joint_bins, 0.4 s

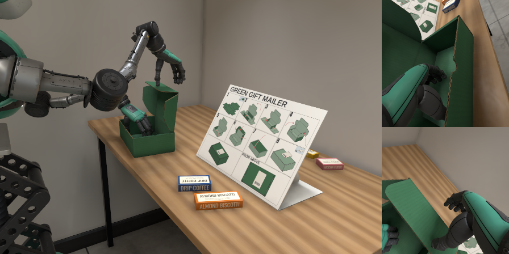R joints 78 6 -44 72 33 -91 28, 643 -4 1042, -1 -2 -100, 98 22 -1, 80, tips 15 -3 124, 21 91 126, 4 92 126, -13 92 122, -28 93 108. L joints 36 26 -34 97 49 -68 -32, 534 77 805, 14 5 -99, -45 89 -2, 81, tips 15 2 124, 21 -94 125, 4 -94 125, -12 -95 122, -28 -95 107. Torso joints 240. Base. Camera 82 -1082 1265, 50 80 -32, 85 -53 1

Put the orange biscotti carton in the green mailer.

125 162 135 166 153 116 109 198 129 132 129 128 128 128 128 128 128 128 128 128 128 128 128 146 139 129 133 171 113 60 213 128 127 128 128 128 128 128 128 128 128 128 128 128 128 128 128 128 128 128
